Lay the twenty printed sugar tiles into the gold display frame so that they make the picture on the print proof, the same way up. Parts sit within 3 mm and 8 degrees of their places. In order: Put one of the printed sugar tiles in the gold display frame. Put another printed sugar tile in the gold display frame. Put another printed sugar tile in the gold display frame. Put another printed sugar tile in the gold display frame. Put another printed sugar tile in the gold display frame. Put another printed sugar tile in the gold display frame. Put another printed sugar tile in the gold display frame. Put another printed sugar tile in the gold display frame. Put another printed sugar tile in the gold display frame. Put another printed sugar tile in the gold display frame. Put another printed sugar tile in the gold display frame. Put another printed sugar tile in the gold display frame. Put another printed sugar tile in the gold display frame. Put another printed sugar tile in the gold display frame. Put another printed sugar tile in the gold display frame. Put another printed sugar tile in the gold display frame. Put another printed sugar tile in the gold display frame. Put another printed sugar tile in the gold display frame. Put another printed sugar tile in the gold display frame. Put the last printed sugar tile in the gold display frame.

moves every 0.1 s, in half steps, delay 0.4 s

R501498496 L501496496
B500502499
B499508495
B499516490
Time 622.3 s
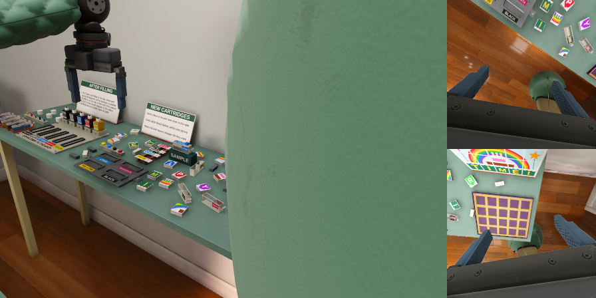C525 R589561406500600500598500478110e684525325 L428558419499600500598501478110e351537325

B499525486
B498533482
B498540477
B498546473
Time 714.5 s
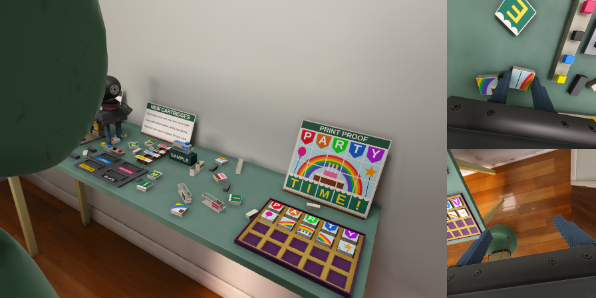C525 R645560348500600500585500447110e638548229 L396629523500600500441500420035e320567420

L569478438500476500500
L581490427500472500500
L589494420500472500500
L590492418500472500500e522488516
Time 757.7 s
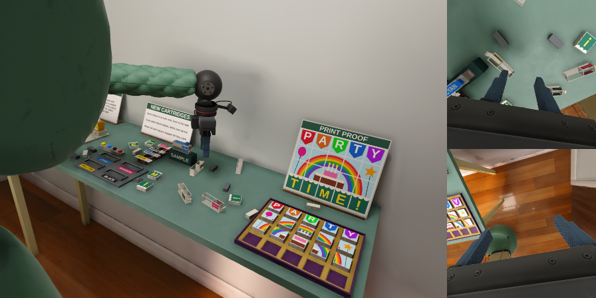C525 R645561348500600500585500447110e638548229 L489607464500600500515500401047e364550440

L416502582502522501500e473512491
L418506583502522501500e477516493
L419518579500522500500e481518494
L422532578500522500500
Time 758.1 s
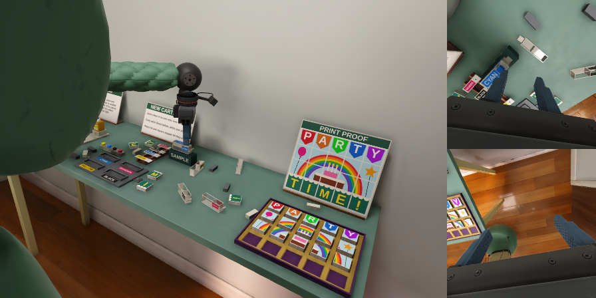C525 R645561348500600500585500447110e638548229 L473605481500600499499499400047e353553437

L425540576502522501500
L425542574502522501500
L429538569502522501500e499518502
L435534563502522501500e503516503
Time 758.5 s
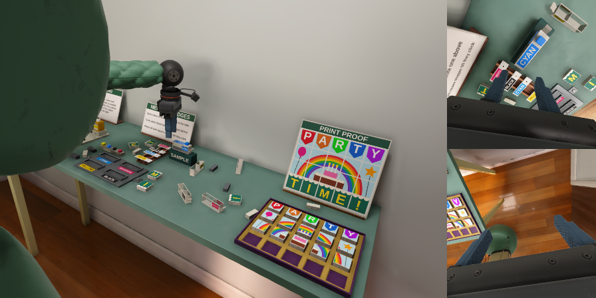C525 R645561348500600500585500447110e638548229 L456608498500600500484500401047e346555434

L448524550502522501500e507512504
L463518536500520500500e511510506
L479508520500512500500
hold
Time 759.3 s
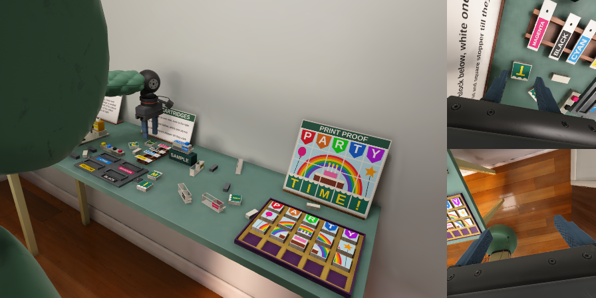C525 R645560348500600500585500447110e638548229 L433621522500600499456499410047e342562433

L501496496
hold
hold
hold
L498522499500498500500
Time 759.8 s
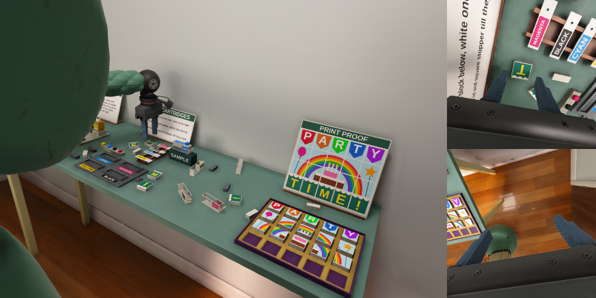C525 R645560348500600500585500447110e638548229 L433621522500600500456500410047e342562433

L498544499500496500500
L498546499500496500500
L501528498501498498484
hold
hold
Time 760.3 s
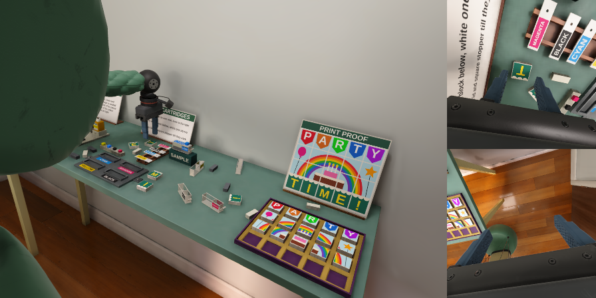C525 R645560348500600500585500447110e638548229 L433622522500600500457500410047e342562433

hold
hold
hold
L498496499
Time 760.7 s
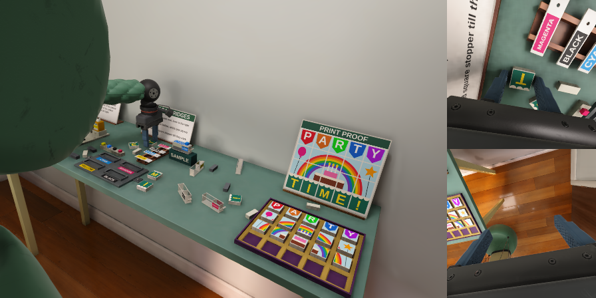C525 R645560348500600500585500447110e638548229 L433629522500600500458500409038e342565433

L499490497
L499482497
L501464498
L502448494e511484504
L507450473500510500500e506482502
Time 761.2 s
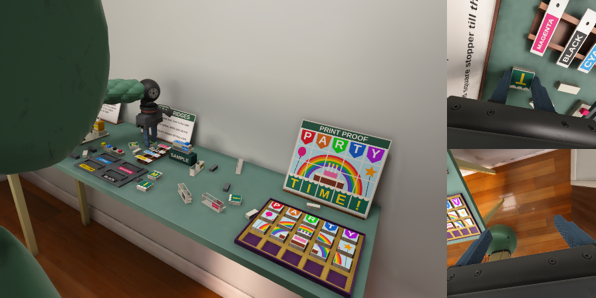C525 R645561348500600500585500447110e638548229 L433629522500600500458500409035e342565434

L516464446499520502500
L527480418500528500500
L538490403500530500500
L543494394500532500500e491500495
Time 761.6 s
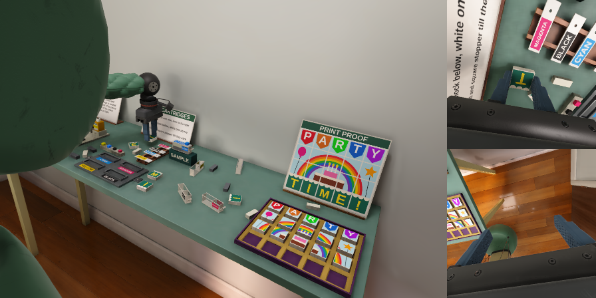C525 R645560348500600500585500447110e638548229 L433622521501600500458500409035e341563433

L547494393500532500500e500498500
L551494397498532499500e504494501
L554496398498532499500
L558496401498532499500
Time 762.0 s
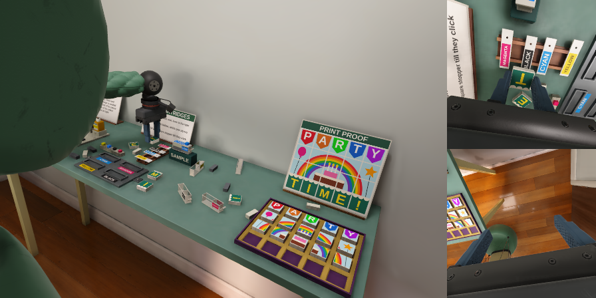C525 R645560348500600500585500447110e638548229 L439619504500600501441500419035e337562430

L559494404498532499500
L563496403498534499500e536494520
L565496403500532500500e541490522
L565494405500532500500e545490523
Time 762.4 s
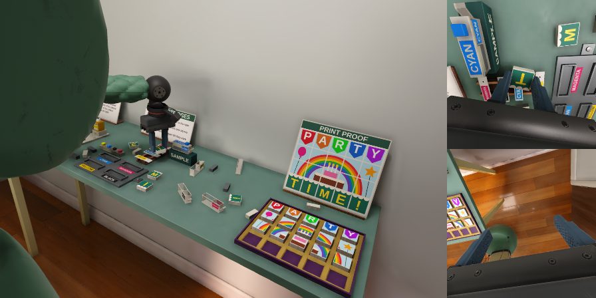C525 R645561348500600500585500447110e638548229 L450618484500600501424500435035e335561429

L567496406500532500500e551494525
L568496409498532499500e556492527
L569498411498532499500e567488528
L570498409498532499500
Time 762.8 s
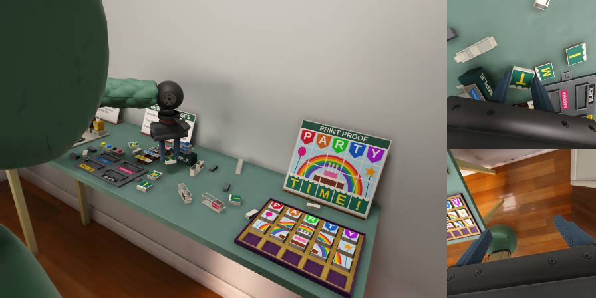C525 R645561348500600500585500447110e638547229 L463618464500600501411500454035e340559432

L569498411500532500500
L569500411500532500500e581494529
L571500412501532498500e588490527
L572498414499532497500e593490524
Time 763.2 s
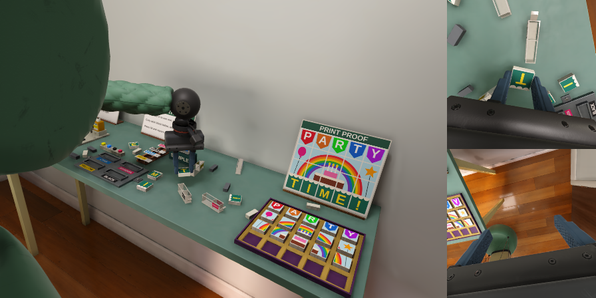C525 R645561348500600500585500447110e638548229 L477617446500600500403500476035e350557436

L572500414498532499500e598494523
L572500414498532499500e603498521
L574502415500532500500e608496518
L574502417501532498500e607496514
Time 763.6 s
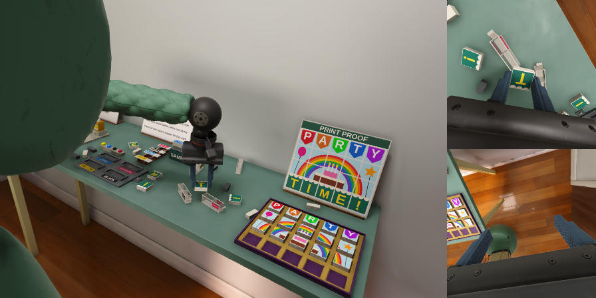C525 R645561348500600500585500447110e638548229 L492618428500600501400500498035e365555442

L574502415501532498500
L568500419498532499500
L562504426498532499500
L548512442499532497500e580508499
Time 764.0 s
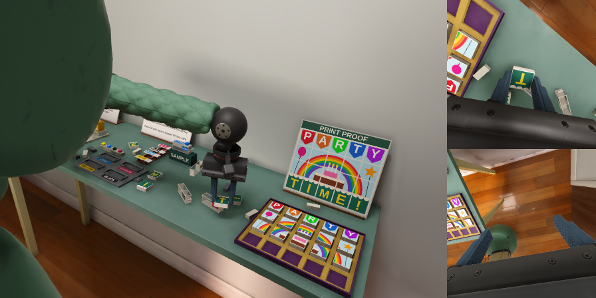C525 R645561348500600500585500447110e638548229 L508619410499600500402499521035e385553446

L536520455501530498500e566510498
L516514476500518500500
hold
L498498499
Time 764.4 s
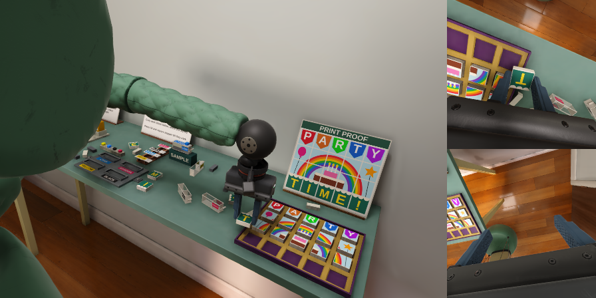C525 R645561348500600500585500447110e638548229 L522620394500600500410500543035e406552447

hold
L498498499
hold
L497498501
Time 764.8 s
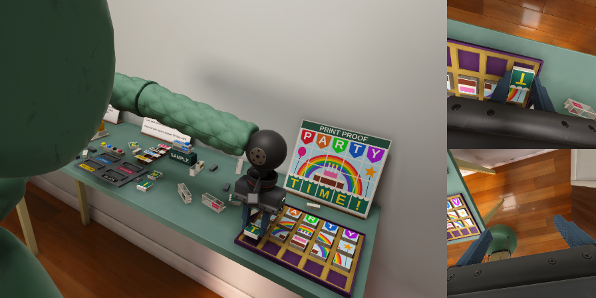C525 R645561348500600500585500447110e638548229 L525623390500600500415500553035e414553447

L496498501
L496498501
hold
hold
L497516501
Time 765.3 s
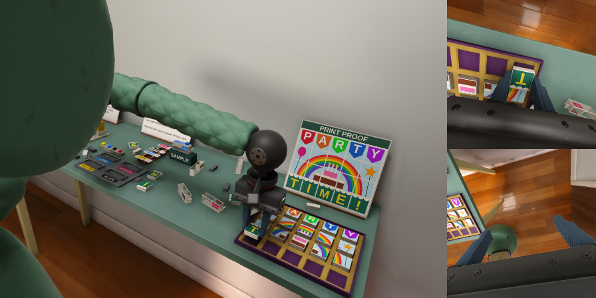C525 R645561348500600500585500447110e638548229 L526623390500600500415500552035e414553447

L497530501
L497530501
L498514499501500498510
L498506499501500498504
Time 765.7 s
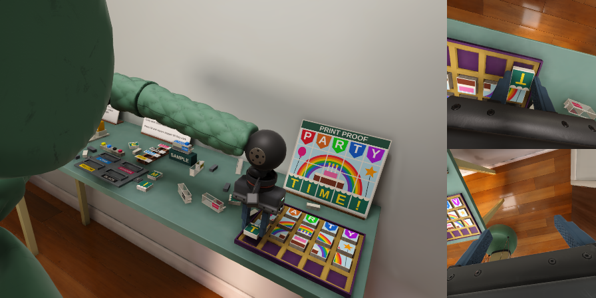C525 R645561348500600500585500447110e638548229 L525623390500600500415500552035e413553447

L496500499
hold
hold
hold
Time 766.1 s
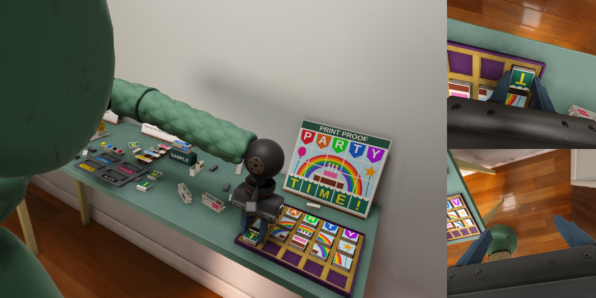C525 R645561348500600500585500447110e638548229 L525628391500600500415500552037e414557447

hold
hold
L496472501
L492450504
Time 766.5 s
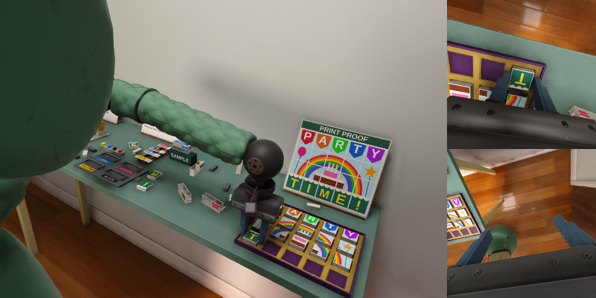C525 R645561348500600500585500447110e638548229 L525628390501600500415501553038e413557447

L474448517e475478498
L450470530499498502508e449490500
L423484549e413500501
L407490558500498500500e391508498
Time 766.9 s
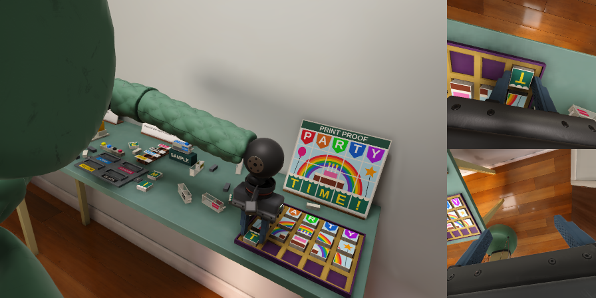C525 R645561348500600500585500447110e638548229 L525626391501600500415501553039e413557447

L399490564e380510492
L399492564500496500500e384514487
L402494563e388514482
L401494564500496500500
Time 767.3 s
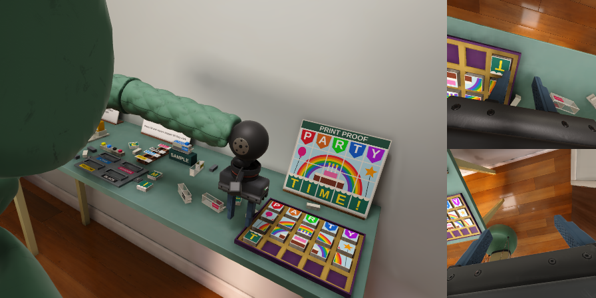C525 R645561348500600500585500447110e638548229 L514620398500600500414500552039e401553447

L399496564
L401498564502496501500
L401500564e396518464
L402502563e404518460
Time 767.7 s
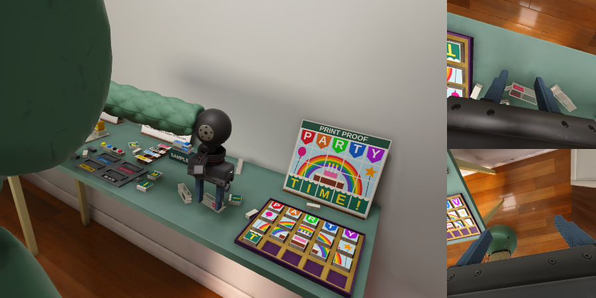C525 R645561348500600500585500447110e638548229 L494619411500600500413500550047e376555444

L401502564500498500500e403518456
L399504564499496502500e412520454
L404504561500496500500e418522454
L415504554500496500500e433520459
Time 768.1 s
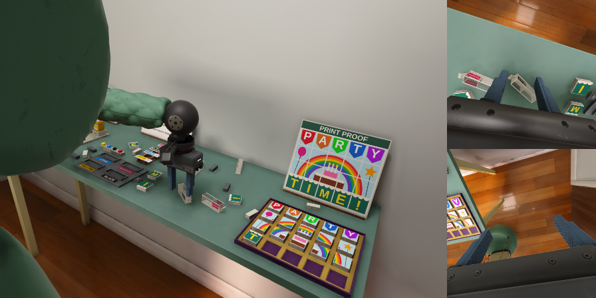C525 R645561348500600500585500447110e638548229 L472619426500600500412500548047e346559435

L431502545
L450502532502498501500
L471498518502498501500
L490498505
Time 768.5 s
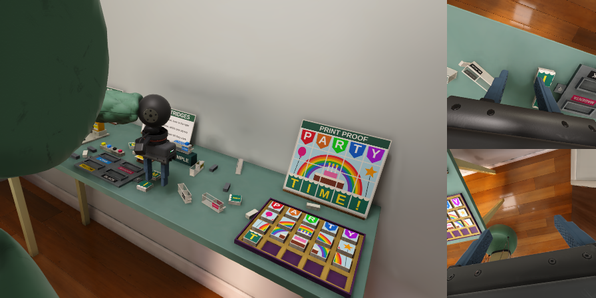C525 R645561348500600500585500447110e638548229 L455620437500600500411501546047e331563427

hold
hold
hold
hold
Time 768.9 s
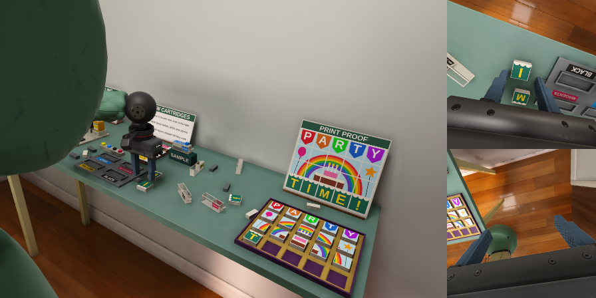C525 R645560348500600500585500447110e638548229 L446621443500600500410500544047e321565421

hold
L501496498
hold
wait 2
L499524497
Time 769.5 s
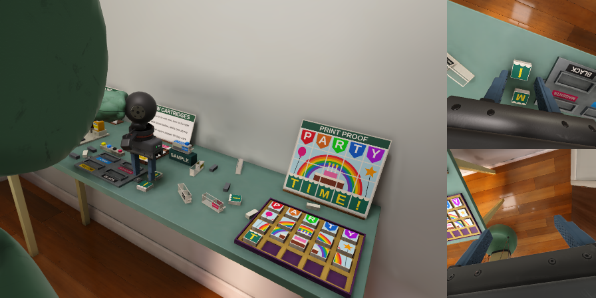C525 R645561348500600500585500447110e638548229 L446621443500600500410500544047e321565421

L499546497500502500500
L499548497
L498528499500500500484
hold
hold
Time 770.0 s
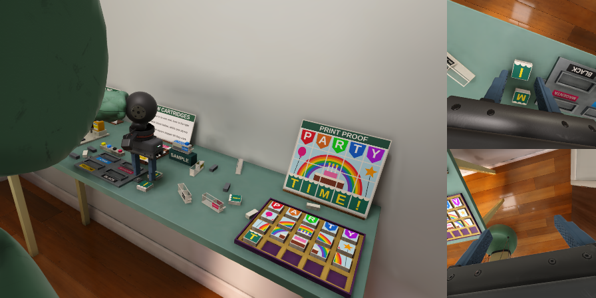C525 R645561348500600500585500447110e638548229 L446622443500600500410500544047e322566421

hold
hold
hold
L498496499500500500496
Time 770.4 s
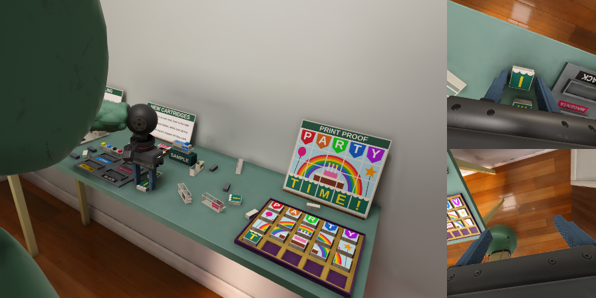C525 R645561348500600500585500447110e638548229 L446630443500600500411500545047e322568421

L498492499
L499486497
L501466498
L503448497500498500500e510484508
L522450484500488500500e528474518
L547466467500476500500
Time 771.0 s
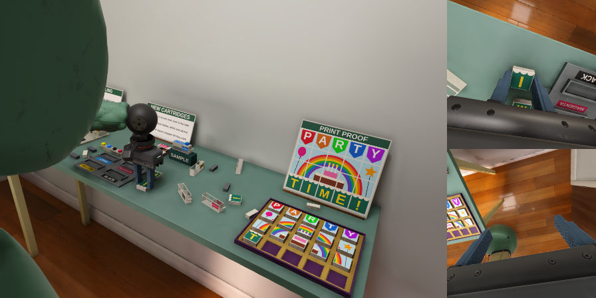C525 R645561348500600500585500447110e638548229 L446629443500600500411500545035e322568421

L573480450500466500500
L589486441500460500500
L595492434500458500500e602478556
L598492433500458500500e610474555
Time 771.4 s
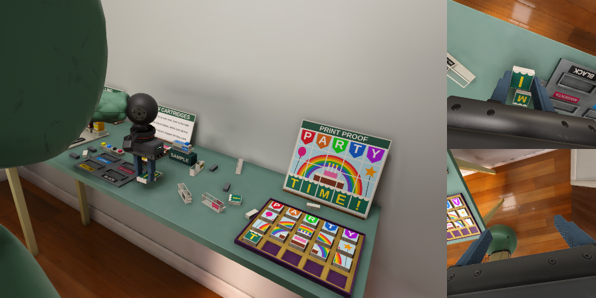C525 R645560348500600500585500447110e638547229 L448621442500600500409500542035e323564422

L598492433500460500500e612474551
L598494433499460497500e618478545
L597496435499458497500
L595496436500458500500
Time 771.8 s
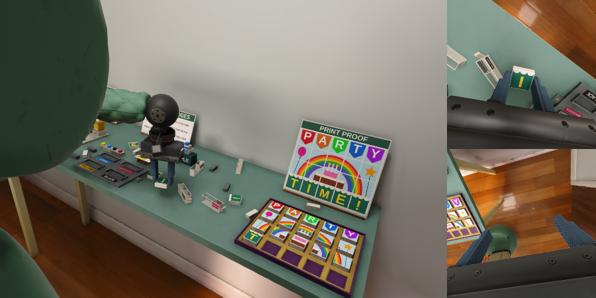C525 R645561348500600500585500447110e638548229 L467618429499600500401499513035e344559434

L595498436500458500500e631484530
L598498433500458500500e630482526
L595500434501460498500e629482517
L595502434501460498500e628488513
